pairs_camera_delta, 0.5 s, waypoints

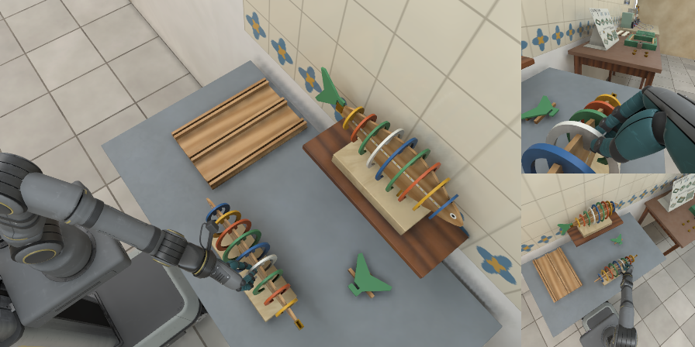R -24 232 911, 54 4 84, 55 74 -39, 3, tips 13 31 105, 18 45 106, 3 47 105. Base. Camera 1145, -1 -43 -90

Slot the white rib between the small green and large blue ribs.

position x=+0 y=+0 z=+0 grip=+9 thumb thumb_x=+0 thumb_y=-5 thumb_z=+0 index index_x=+0 index_y=+7 index_z=+0 middle middle_x=+0 middle_y=+4 middle_z=+0 | base forward=+0 left=+0 turn_left=+0.0
